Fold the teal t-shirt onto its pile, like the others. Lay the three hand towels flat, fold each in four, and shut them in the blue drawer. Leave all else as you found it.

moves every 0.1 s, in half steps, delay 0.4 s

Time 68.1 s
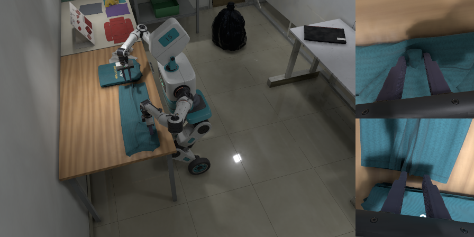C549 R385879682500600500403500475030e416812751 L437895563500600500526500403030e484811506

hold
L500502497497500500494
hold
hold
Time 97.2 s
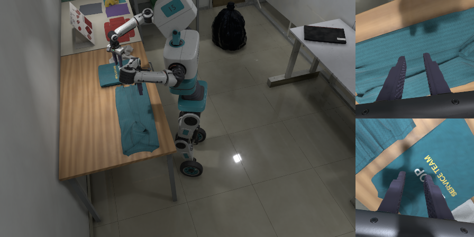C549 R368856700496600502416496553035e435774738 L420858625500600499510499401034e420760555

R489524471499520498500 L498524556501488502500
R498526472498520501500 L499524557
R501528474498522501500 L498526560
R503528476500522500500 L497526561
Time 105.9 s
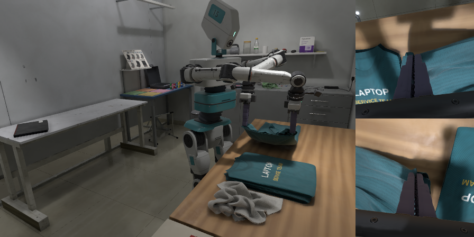C516 R637596515511598518450521416002e560524532 L587596546493599488550514585002e647511601

R520472528499500492500e487474496 L519474530502500498500
R524474537499500492500 L524474538
R529478545502500490500 L529478545504500499500
R532482550502502490500 L533482548
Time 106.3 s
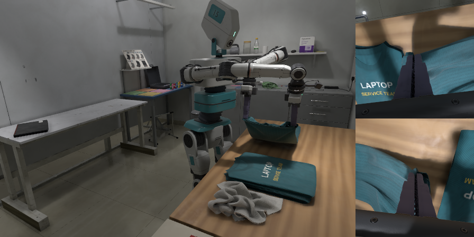C516 R638587517515596522451526417002e559521532 L588587548491598485550518585002e651507605

R532486550500502490500 L533488548e530484539
R534490552499500492500 L530492550502500498500
R532496550499500492500 L530496550504500499500
R531500548499500494500 L533500548504500499500
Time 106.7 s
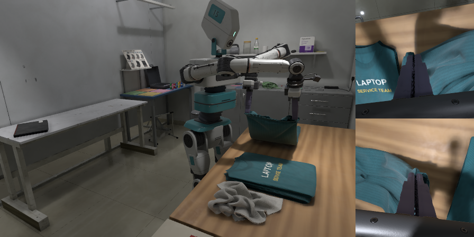C516 R643582525521595522453529417002e557516531 L593581556492599486550516585002e657503612

R531502546499502494500 L533502548504500499500
R534502550499502494500 L532502550505500497500
R534504552497500493500 L534504552
R534506552497500493500 L535506555502500498500
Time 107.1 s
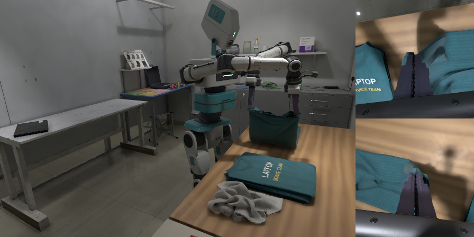C516 R651580537528594521454532417002e558514533 L601579568493599488550514585002e666501623

R535510555499502494500 L535510555504500499500
R534512552499502494500 L534512552e521500546
R521508532 L521508532502500498500e511498528
R506502511 L506502511
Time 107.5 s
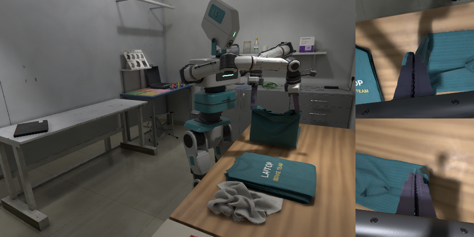C516 R658580548532593519455533417002e562513536 L608580580494599490550512586002e672501633

hold
hold
hold
hold
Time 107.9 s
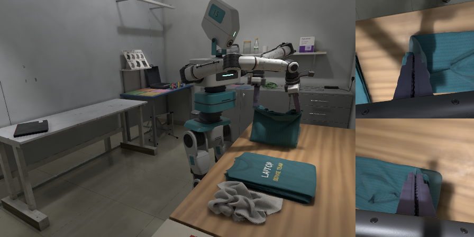C516 R664582557535592518455533417002e565513539 L614582588495599491550510586002e676501639

hold
hold
hold
hold
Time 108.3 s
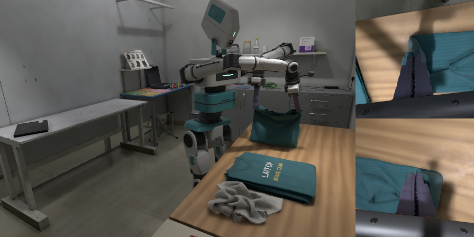C516 R664582557535592518455533417002e565513539 L614582589495600492551509586002e676502639

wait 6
R510502516505498497500 L510502514495500503500
R519506532511498494500 L521506530491500505500
R524508538515498494500 L526508537489500506500
R522508536515498494500 L525506535489500506500
R521506534513498492500 L523506534491500507500
R519506534513498492500 L521506534491500507500
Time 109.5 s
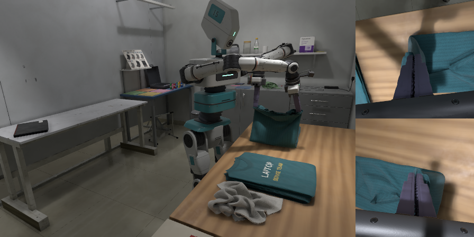C516 R665582559536591521456536418002e566514539 L615582590494599490550512586002e677502642

R512502522509498495500 L513504520
hold
R500500498
hold
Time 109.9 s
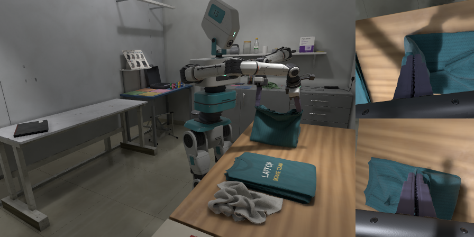C516 R670584568540586532460548422002e568520540 L621584599488597480549523584002e683510664

hold
hold
L500500500 B500500501
R498500498 L500500500498502500500 B500500502
